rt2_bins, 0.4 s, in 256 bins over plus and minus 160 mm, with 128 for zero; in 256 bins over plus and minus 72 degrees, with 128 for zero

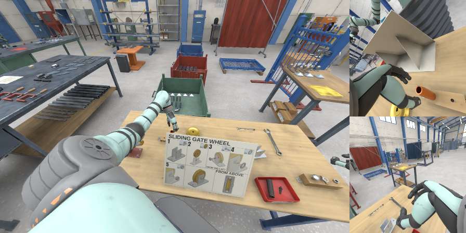R 519 -252 364, 50 60 -62, 77 -64 -1, 17, tips 14 19 91, 14 60 92, 5 36 62. L 452 371 137, 0 1 -100, 24 97 1, 44, tips 13 -11 104, 20 -68 105, 6 -67 105. Base. Head 37 43. Camera 60 50 714, 58 44 -68, 60 -80 0

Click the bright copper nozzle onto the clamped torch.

0 128 128 128 128 128 128 200 128 128 128 128 128 128 128 128 128 126 128 89 128 128 128 117 128 128 128 128 128 128 128 128 128 128 128 128 128 128
